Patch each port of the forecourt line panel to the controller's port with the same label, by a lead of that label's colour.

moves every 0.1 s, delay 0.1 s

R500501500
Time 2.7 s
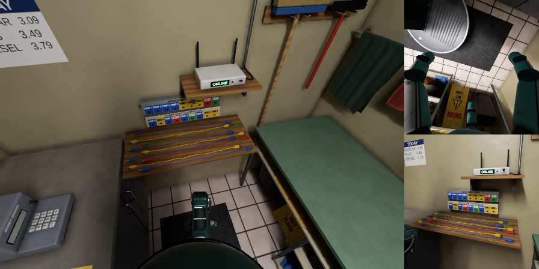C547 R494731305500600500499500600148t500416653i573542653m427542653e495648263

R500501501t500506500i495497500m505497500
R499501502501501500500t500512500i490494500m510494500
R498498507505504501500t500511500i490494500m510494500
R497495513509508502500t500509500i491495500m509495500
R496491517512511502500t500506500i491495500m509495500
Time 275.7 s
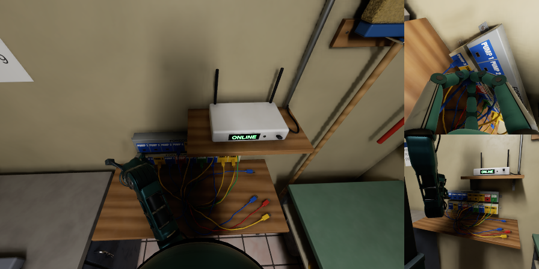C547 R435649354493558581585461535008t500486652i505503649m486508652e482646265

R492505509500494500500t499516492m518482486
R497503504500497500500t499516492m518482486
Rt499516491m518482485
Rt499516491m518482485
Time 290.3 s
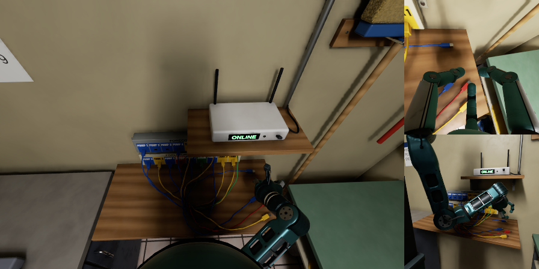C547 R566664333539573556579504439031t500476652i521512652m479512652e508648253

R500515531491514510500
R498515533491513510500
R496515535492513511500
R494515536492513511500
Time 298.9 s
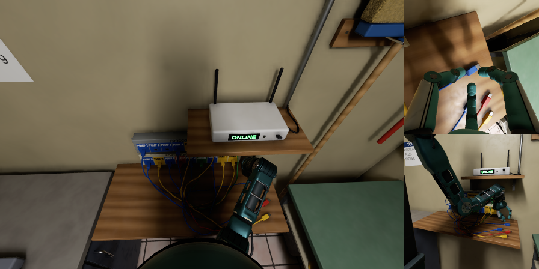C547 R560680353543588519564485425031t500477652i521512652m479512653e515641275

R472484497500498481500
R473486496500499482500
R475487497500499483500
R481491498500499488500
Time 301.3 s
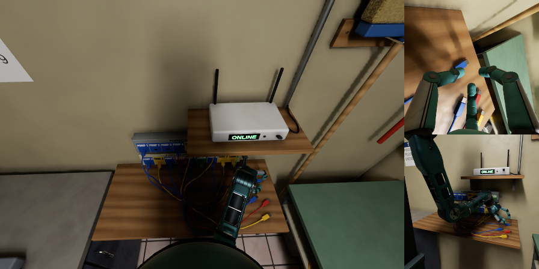C547 R562682348570568520556463426032t500476652i521512652m479512653e505647264

R500501500
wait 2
R500503502
R501505505
R502511512
R503515516500501500500
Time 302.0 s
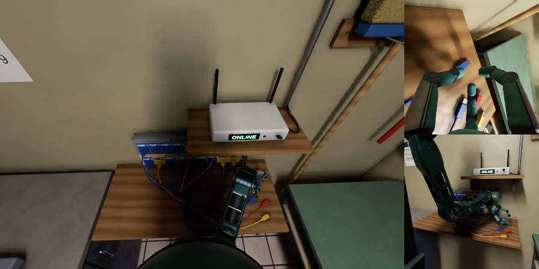C547 R563683349570568520556463426032t500476652i521512652m479512653e505647265

R503517512
R502515506
R501511502
R501506501t500503500i498499500m503498500
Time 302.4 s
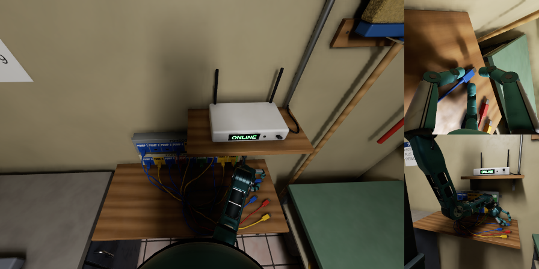C547 R564689353571568519556463425032t500476652i521512652m479512653e506645268

R501504500t500504500i496498500m505497500
Rt500504500
R500504500t500504501i496498500m505497500
R500504500t500504501i496498500m505497500
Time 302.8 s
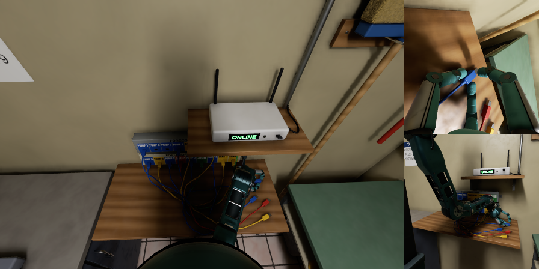C547 R564690354571568519556464425024t500481652i518511652m483510653e507645269

Rt500504501i496498500m505497500
Rt500499500i496498500m500500499
Ri496497500
Ri496497500
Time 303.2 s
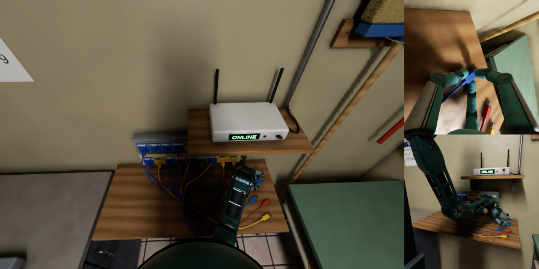C547 R564690354571568520556464425017t500483653i514508652m485509654e507645269

Ri495497500
Ri495497500
Ri495497500
Ri495497500
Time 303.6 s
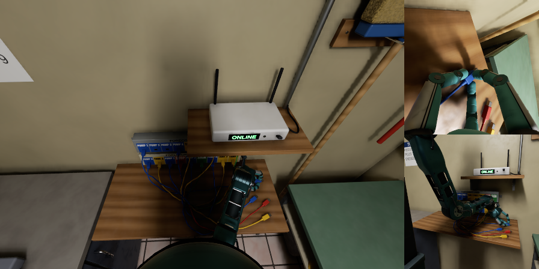C547 R564690354571568520556464425014t500483652i509505653m484509652e507645269

Rt500502499i497498497m504498498
Rt500506498i493496495m508495496
Rt500505498i494497496m507496497
Rt500505498i493496496m507496497
R500501499t500506497i492495495m508495496
R500499499t500507497m509494496
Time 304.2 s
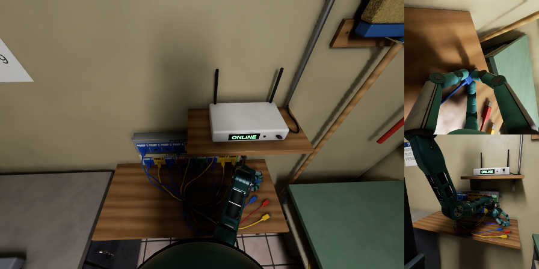C547 R564690354571568520556464425010t500484652i506504652m485509652e507645269

R500494500t500508497i492495495m510494495
R500489500t500507497i495497497
R500485501t500506497i498499499m508495496
R500485500i499499499
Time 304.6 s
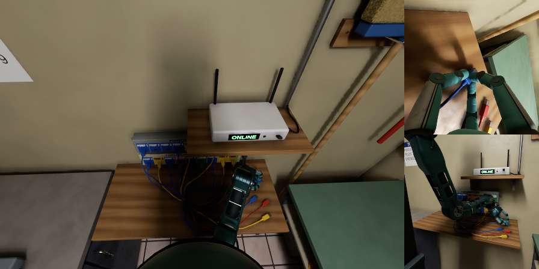C547 R564687353570568519556463425007t500484652i503502650m485508652e506645269

R500488500m508494495
R500492500m508494495
Ri499499500m508494496
R500499501i499499500m508494496
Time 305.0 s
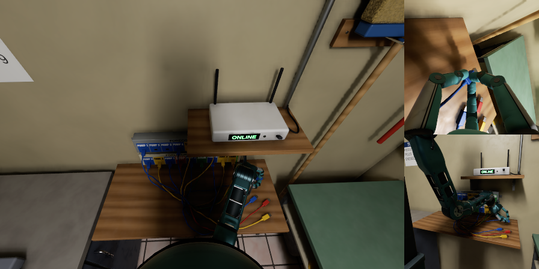C547 R564682353570568519556464425008t500484652i503502650m485508652e507645269

Ri499499500m507494496
Rm508493495
R500501499t500508496i498498498m510492494
R500500496500501500500t500512494i493495495m515489491
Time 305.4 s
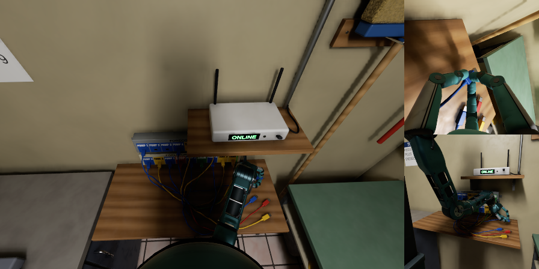C547 R564682353571568519556463425008t500484652i503502650m485508652e507645269

R500498491t500513494i492495495m516488490
R499490478501502499500m516488490
R496482466501504497500m515488490
R491473460501505496500i493496496m515488490
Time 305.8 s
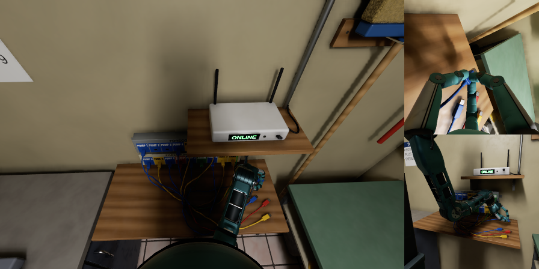C547 R564679347571567518554464424006t500485652i503501650m486508652e505646265

R485467462501505495500t499515492i491494494m518486488
R477465467501504494500t499516491i489493493m520485486
R469466473500502493500t499518490i487492491m522484484
R462468479500500493500i488492491m522484484
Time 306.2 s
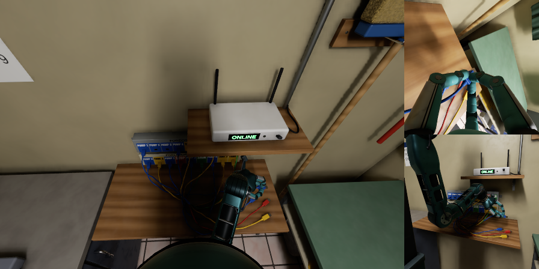C547 R556665333577562515547461421006t500485651i502501650m486508652e500649254

R457470483501498493500t499518490m522483484
R452474487501495494500t499518489m521483483
R449477491501493494500t499518489i489493491m521483483
R448481495501492495500t499518490i489493492m521483484
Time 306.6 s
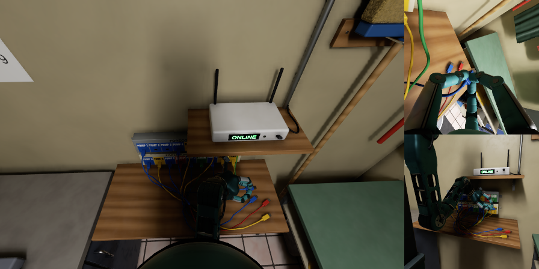C547 R538652326581554520547458422005t500485651i502501650m486508652e496650246

R447483497501490495500t499518490i489493492m521483484
R446486500501488495500t499518489i489493492m521482483
R444489502502486496500t499518489i489493492m521482483
R444491503502485497500t499518489i490493492m521482483
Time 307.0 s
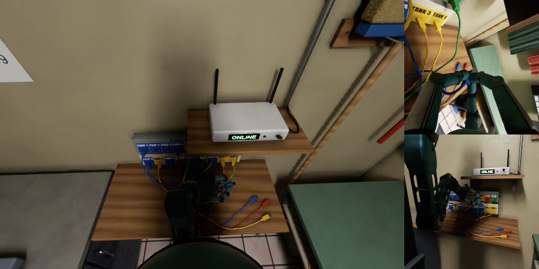C547 R516645326581548533555456429005t500485651i502501650m486508651e495650243

R444493504502483497500t499518490i490494493m521482483
R446495507502482497500t499518489m521482483
R450497508501481497500t499519489m521482483
R454499509501481498500t499519490i491494494m521482483
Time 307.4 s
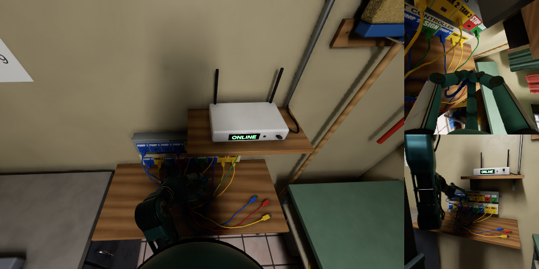C547 R494642329573543554568455443005t500485651i502501650m486508651e494650244

R458501509501481499500t499519489i491494494m521482483
R461502510501480500500t499519489i491494494m521482483
R465504511501480500500t499517490i494496496m519482485
R469505512501480500500t499519489i492495495m521481483
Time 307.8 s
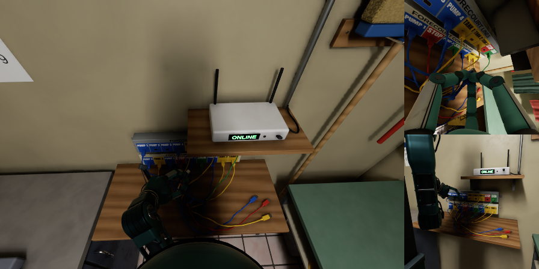C547 R476641333556541572581454463005t500485651i502501650m486508651e493650245

R473506512500481500500t499514492i497498498m516484487
R477506513500481500500t499516492i496497498m518483486
R479507514499480500500t499518490i494496496m520482484
R483508515499480500500t499516491i496497497m518482485
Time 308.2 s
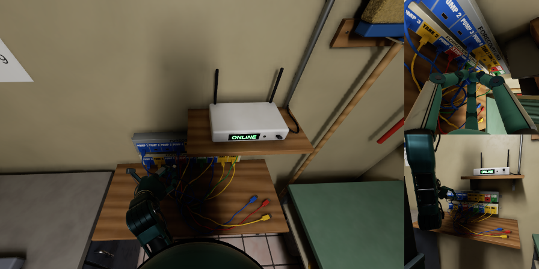C547 R465644339535540585587454486006t500485651i503501650m486508652e494650245

R486508516499480500500t499518490i494496497m520482484
R491510518499481501500t499520488i492495495m522480481
R493510521499481501500t499518490i495496497m520481484
R497511527498482501500t499517491i496497498m518482486
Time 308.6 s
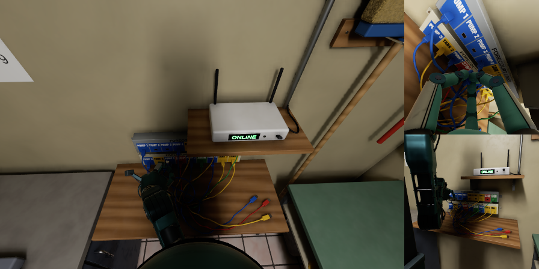C547 R459647346510541590588454511006t500485651i502501650m486508651e494650245

R499511530498484500500t499515492i497498498m516484487
R500508525499489500500t499517490i496497497m519482484
R499505516499494500500t499516491i497498498m517483486
Rt499515492i498498498m516484487
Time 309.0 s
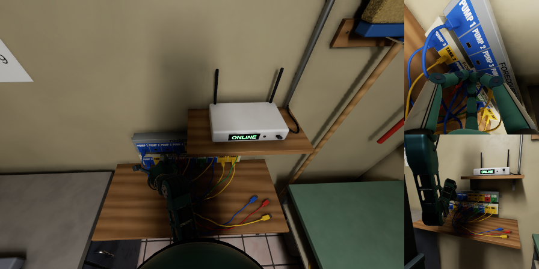C547 R458650357493543590584454529006t500485651i503501650m486508651e492649252

R499501501t499514492m516484487
Rt499514492m516484487
Rt499515492m516484487
R500501501t499515493i497498499m516484488
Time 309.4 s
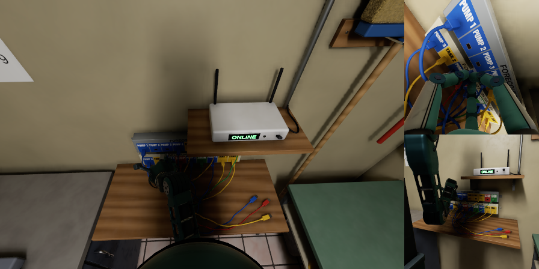C547 R458650358492544590584455530006t500485651i503502650m486508651e492649255

R500501504t499515493m516484488
R500501507501501500500t499515492m516484487
R499502511t499515492m516484488
R499502513501501500500t499515492m516484488
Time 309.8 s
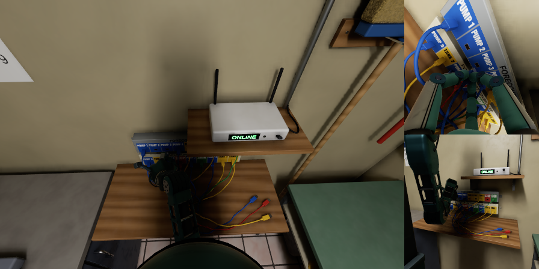C547 R458650360493543590584454529006t500485651i503502650m486508651e492649256

R499502513t499515492m516484488
R500501512t499515492m516484488
R500500509t499515492m516484488
R500501506t499515492m516484488
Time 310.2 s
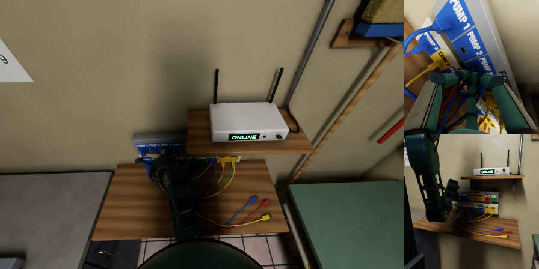C547 R458651365493543590584454528006t500485651i503502650m486508651e491648260

R500501504t499516491i497498498m517483486
Rt499517490i495497497m519482485
Rt499519489i493495496m521481483
Rt499520488i492495495m522480481
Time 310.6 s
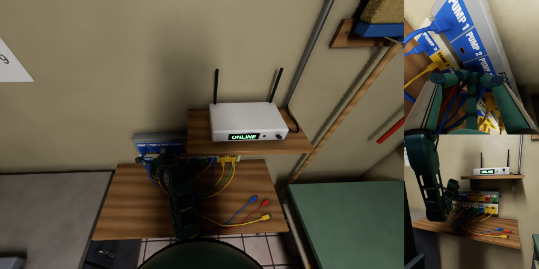C547 R458651366493543590584454528006t500485651i503501650m486508651e491648261

Rt499518489i493495495m521481482
R500501505t499518490m521481483
R500501507t499518489i493495496m521481483
R500501509t499518489i494496496m521481483
R500501510t499518490m521480483
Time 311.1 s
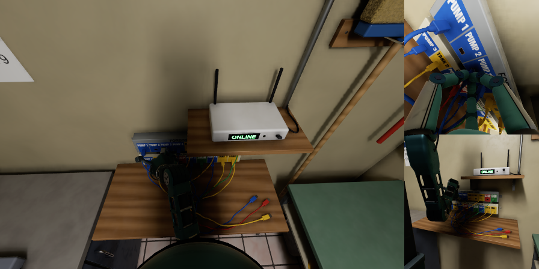C547 R458650366493543590584454528005t500486651i502501650m486508651e491648262

R500501510t499519490i495496497m521480483
R500501511t499518490m521480483
Rt499518490m521480483
Rt499519489m521480482
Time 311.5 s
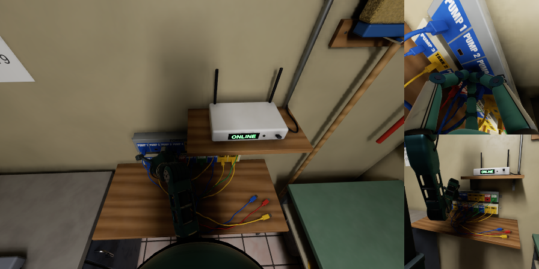C547 R458650368493543590584454528005t500486651i502501649m486508651e490647264

R500502510t499519489m520480482
Rt499519490m520480483
R500502509t499514492i496497498m516484488
R500502505t500505498i499499500m506494497
R500502500t500499500i501500500m500500501
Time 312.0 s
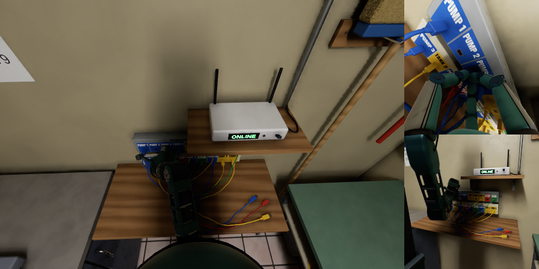C547 R458650368493543590584454528005t500485650i502501649m486508651e490647265

R500503499t500499500i502501500m499500500
R500503497501500500500t500499500i502501500m499500500
R500505492507501500500t500498499i503502500m499501499
R501509487513502501500t500497499i503502500m498501499
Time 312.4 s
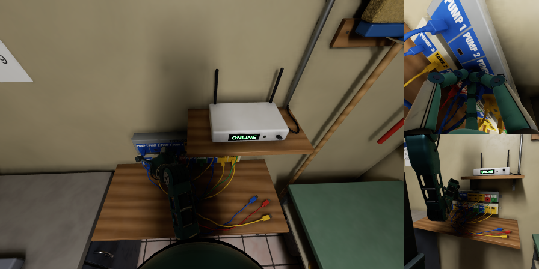C547 R458650366493542591584454527010t500483651i503502650m484509652e491648261

R502511484516502501500t500497500m498501499
R502510484517502501500t500499502i504502502m497502501
R502509487517503502500i503502502m497502502
R501508491516503502500t500502502m497502502
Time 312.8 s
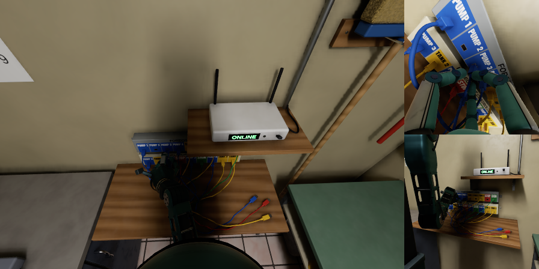C547 R458653361496520598586450514017t500480652i509505651m482511651e494650247

R501505496510501501500t500504501
R500503499504500500500t500505500
R500501500t500506500
Rt500506500
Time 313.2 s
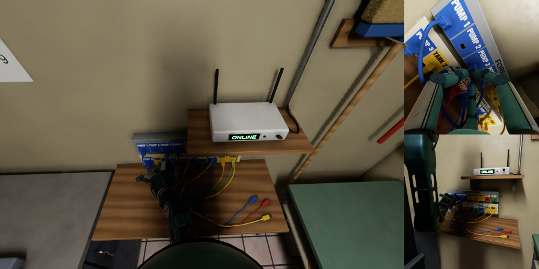C547 R459654359498508600586450506018t500485653i511506653m480512653e496650240

Rt500505500
Rt500506500
Rt500506500
Rt500506500
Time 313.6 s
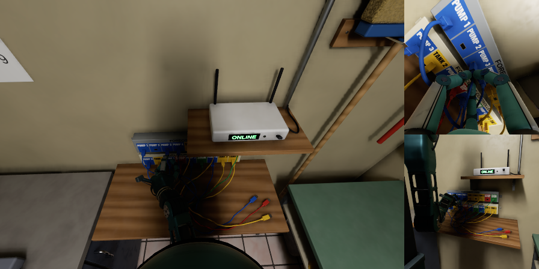C547 R459654359498508600586450506013t500492653i511506653m479512653e496650240

Rt500506500
Rt500505498i495497498m506497498
Rt500512493i485491492m515491493
Rt500518488i477487485m523487487
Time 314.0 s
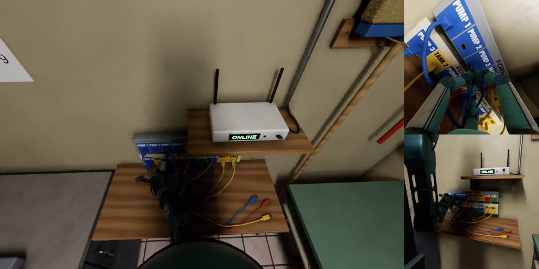C547 R459654358497509600586450507007t500496653i510506652m482510652e496650240

Rt500520487i476486483m520488488
Rt500517489i479488486m511493493
Rt500514492i483490490m506496497
Rt500515491i482489488m508496496
Rm508495495
Rt500516490i480489487m509495495
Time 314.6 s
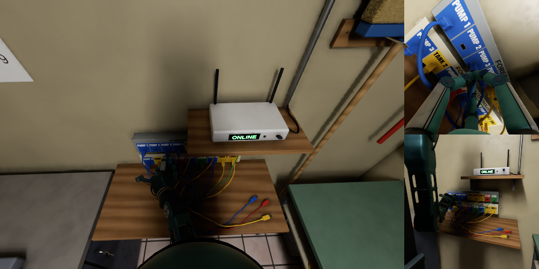C547 R459654359497508600586450506000t500497652i508505652m492504647e496650240

hold
Rt500508494i487493492m505497498
Rt500493498i500500497m496502502
Rt500483500i509505500m490506505
Rt500482501i511506501m489506505
Rt500488501i511507502m491505503
Ri505503501m496502501
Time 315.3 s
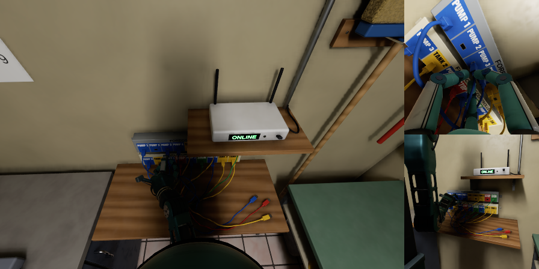C547 R459654359498508600586450506018t500483652i514508651m484509652e496650240

Rt500499500i501501500m499500500
hold
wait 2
R501501500
hold
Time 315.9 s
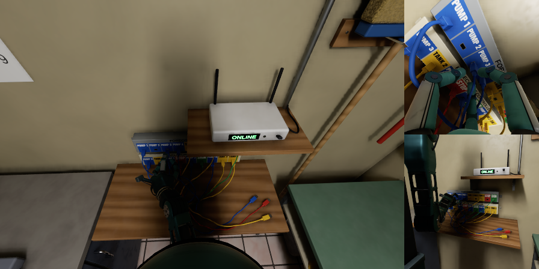C547 R459654359498508600586450506027t500478652i519511652m481511652e496650240

R502500500
Rt500502500i498499500m502499500
Rt500505500i496498500m504498500
R501501500i496498500m504498500
